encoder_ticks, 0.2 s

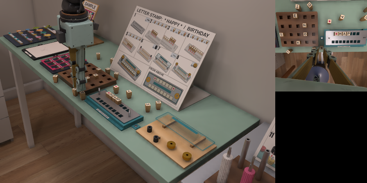R joints 8 45 112 0 24 1, 740 -101 73, 0 0 -100, -16 -99 0, 21. Torso joints 146. Camera 269 -940 615, 57 64 -52, 76 -65 4
2140,2556,3321,2052,2317,2057,21,146

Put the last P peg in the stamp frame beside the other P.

2141,2563,3320,2053,2310,2056,21,146
